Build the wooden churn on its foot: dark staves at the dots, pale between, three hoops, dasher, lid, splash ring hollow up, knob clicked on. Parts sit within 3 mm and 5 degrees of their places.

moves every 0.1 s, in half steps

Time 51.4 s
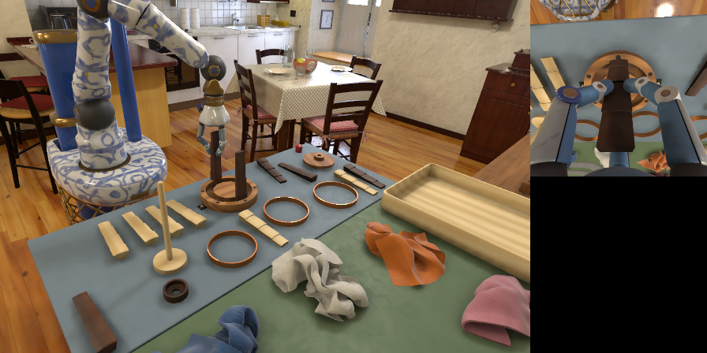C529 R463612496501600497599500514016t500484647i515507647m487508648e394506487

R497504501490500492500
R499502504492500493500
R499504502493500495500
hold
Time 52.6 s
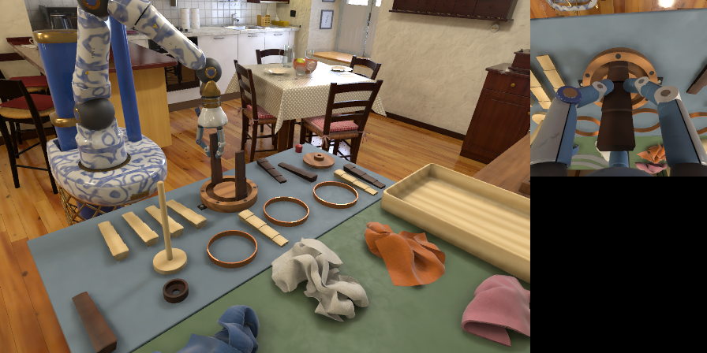C529 R462614496504600493599497514016t500484647i515507647m486508648e394505488

R507506492506500507500i495501500m505497497
R507506492507500505500t500503498i494502499m508495495
R507506492507500505500t500504498i493502498m510493493
R505506491507500505500m513491492
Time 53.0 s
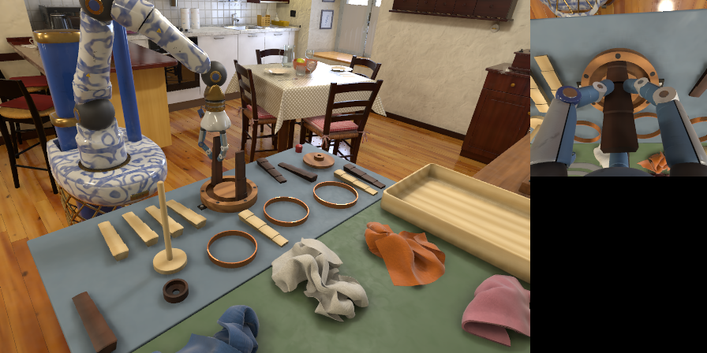C529 R464616495501600497599500514016t500484646i514508647m485509648e397507484

R505506491507500505500
R505506493505500504500
R503504497
hold
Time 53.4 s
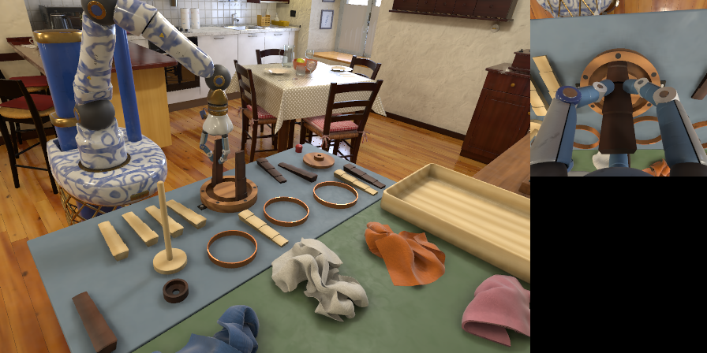C529 R465617494497600501599503514016t500485646i513508647m485508647e400509481

hold
Rt500486500i511506500m489507500
R500500500t500487497i509505498m487508501
Rt500489495i509505498m485509502
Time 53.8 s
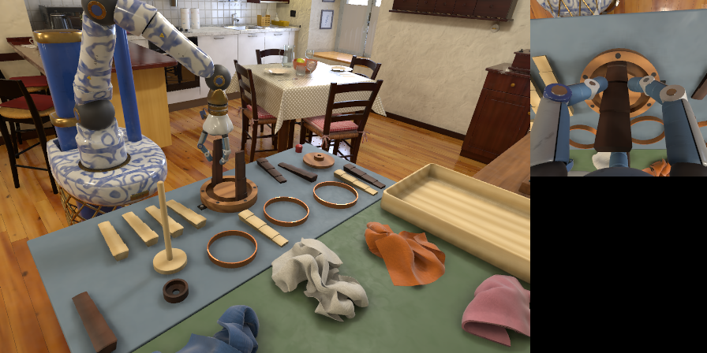C529 R465617494497600501599503514030t500476646i519511646m480512647e400509481

Rt500488499i512507499m483510502
Rt500494502i508504501m484509500
Rt500497504i505503502m485509500
Rm485509498
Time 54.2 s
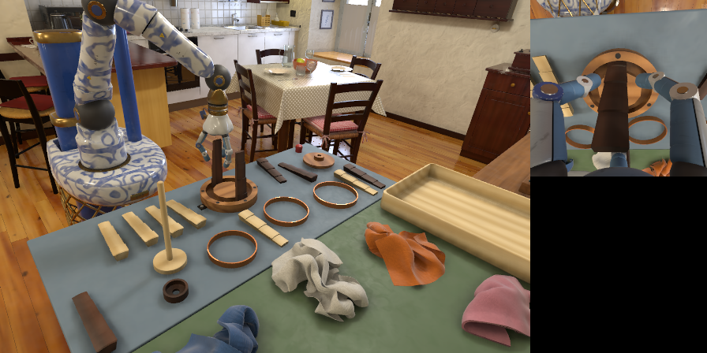C529 R465617494497600501599503514059t500467646i529516647m459524648e400509481

Rm489507498
hold
hold
Rt500517500i489493501m518489500
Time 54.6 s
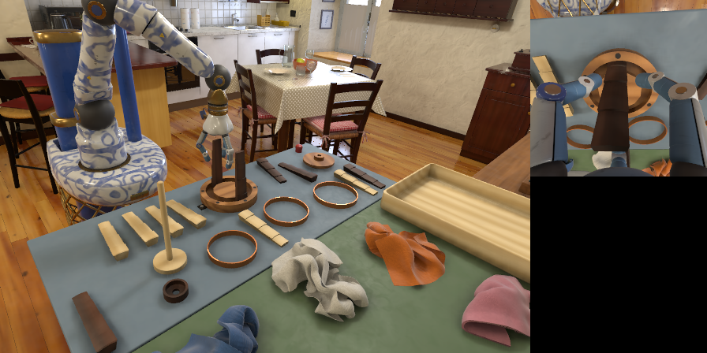C529 R465617494497600501599503514065t500468647i528516647m451529647e400509481

Rm512492503
Ri488493500m512493503
Ri491495499m511493502
Rm514492500
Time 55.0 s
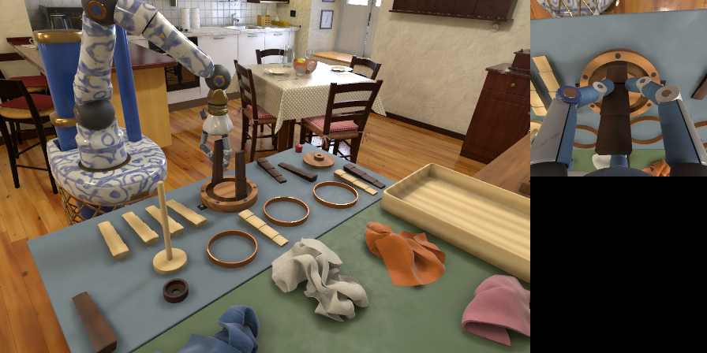C529 R465617494497600501599503514031t500484647i515509648m467519650e400509481

Rm515491499
Ri499500499m515491498
Rm514492497
hold
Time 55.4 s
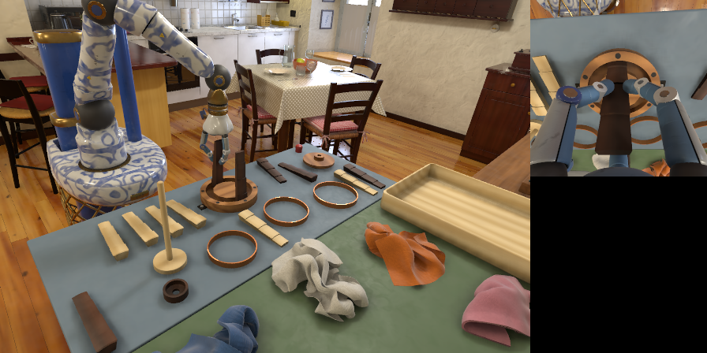C529 R465617494497600501599503514017t500484647i514508647m483509648e400509481

Rm507496498
Ri499500500m510495497
Rm513493496
Ri497501500m516491494
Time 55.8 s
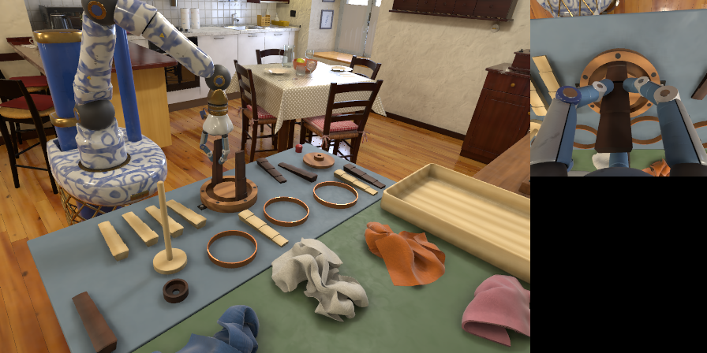C529 R465617494497600501599503514017t500483647i515507647m486508648e400509481

R500498500t500502499i495502499m517490492
Rt500504498i493503498m517490489
R502498501500504500500t500506498i491505498m515491491
R501498503500506500500
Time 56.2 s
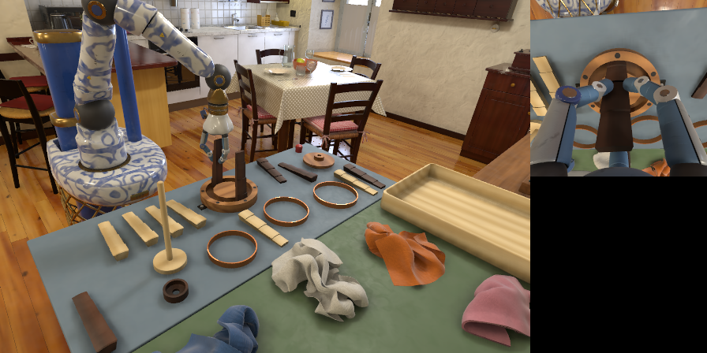C529 R465617494497600501599503513016t500484647i515507647m487508648e400509481

R501500503
R500502500500502500500
hold
hold
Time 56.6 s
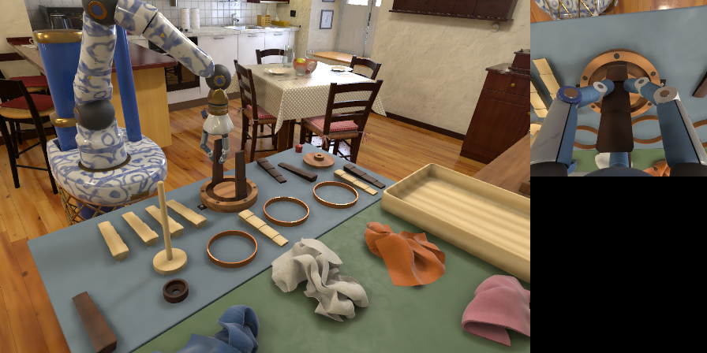C529 R465617494497600501599503511016t500484647i515508647m487508648e400509481

Rt500489500i510506500m490506500
Rt500487497i509505498m487507501
Rt500489496i509505498m484509503
Rt500486498i511506499m483509502
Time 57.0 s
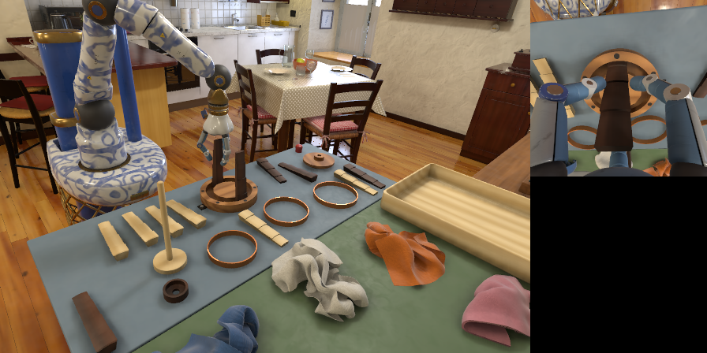C529 R465617494497600501599503511040t500473644i523513646m474516650e400509481

Rt500493502i507504501m485508500
Rt500496503i504503501m488507498
Rt500501502m488507498
Rm487508497
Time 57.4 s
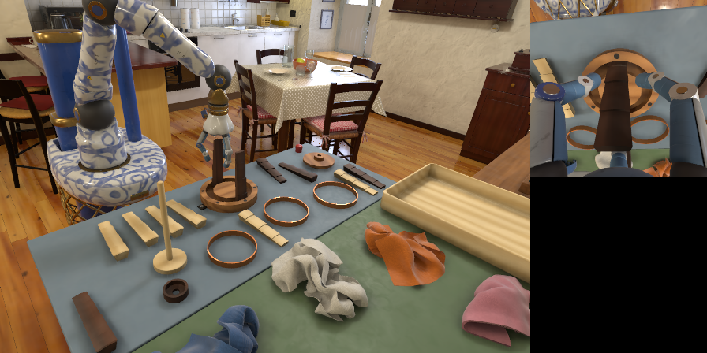C529 R465617494497600501599503511059t500467647i528516646m459524649e400509481

Rt500501500m489506498
Rt500501500
hold
hold
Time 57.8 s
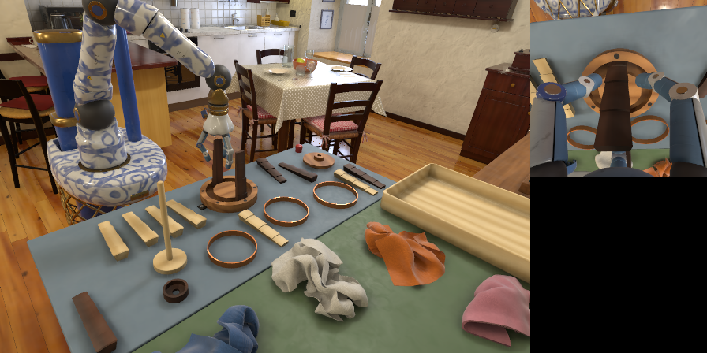C529 R465617494497600501599503511065t500468647i528516646m450529647e400509481

R500476500
R500450500
R499424502
R503412503
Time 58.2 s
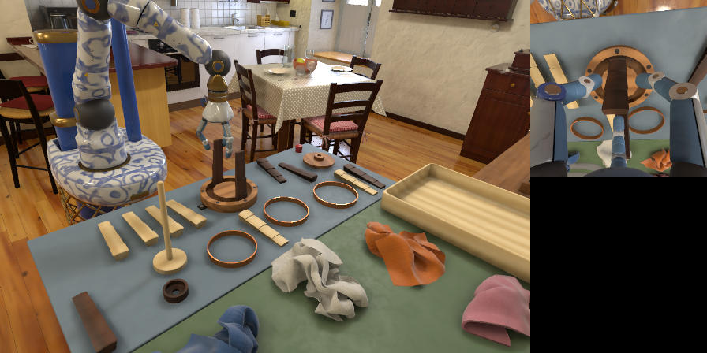C529 R465605494497600501599502511065t500468647i528516646m450529647e395506484

R524416511
R550434521500502500500
R577464529498506499500
R592492534498506499500
